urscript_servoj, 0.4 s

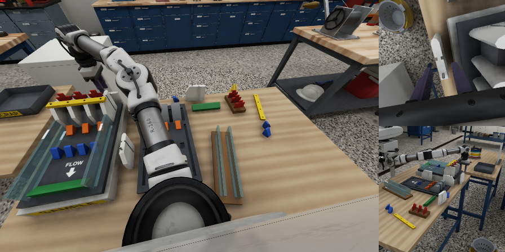R joints -6 106 -98 40 -73 97 136, 851 309 132, 0 1 -100, -100 -1 0, 36. Torso joints 523. Base. Head -10 52. Camera 244 -14 508, 61 -11 -78, -18 -98 0
servoj([-0.1084, 1.8554, -1.7145, 0.7043, -1.2722, 1.6903, 2.3752])
rq_move(172)
set_torso([0.523])
set_base([0.000, 0.000, 0.0000])
set_head([-0.1822, 0.8991])

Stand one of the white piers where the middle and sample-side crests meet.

servoj([-0.0863, 1.8070, -1.7314, 0.7624, -1.2906, 1.6338, 2.3956])
